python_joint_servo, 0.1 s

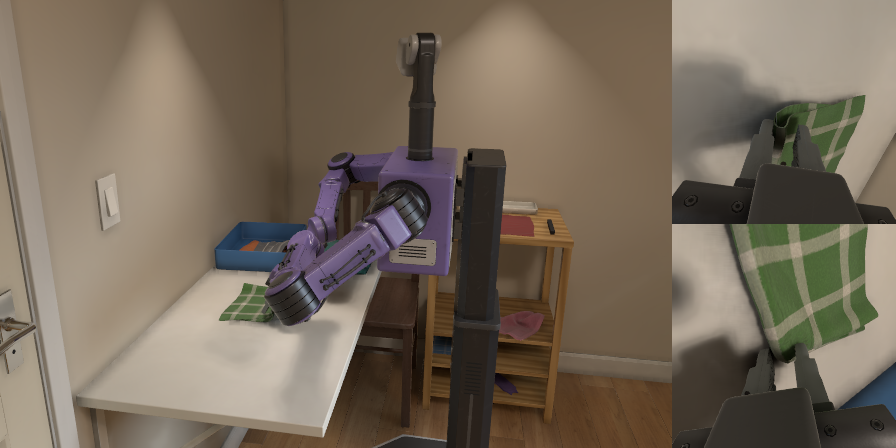R joints 82 34 70 126 -111 -94 41, 417 -67 804, 47 0 -88, 88 -1 47, 24. L joints 55 45 94 129 -2 104 -39, 418 99 805, 47 0 -88, 88 -1 47, 23. Torso joints 720. Base. Camera -71 1509 1526, 21 -93 -31, -98 -22 0
right.servo_j([1.425, 0.598, 1.217, 2.192, -1.939, -1.648, 0.723])
right.gripper.move(0.024)
left.servo_j([0.966, 0.780, 1.643, 2.252, -0.043, 1.823, -0.676])
left.gripper.move(0.023)
torso.move(0.720)
base.move(0.000, 0.000, 0.000)

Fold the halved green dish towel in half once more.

right.servo_j([1.434, 0.598, 1.221, 2.198, -1.926, -1.654, 0.724])
right.gripper.move(0.036)
left.servo_j([0.973, 0.784, 1.645, 2.261, -0.038, 1.831, -0.679])
left.gripper.move(0.036)
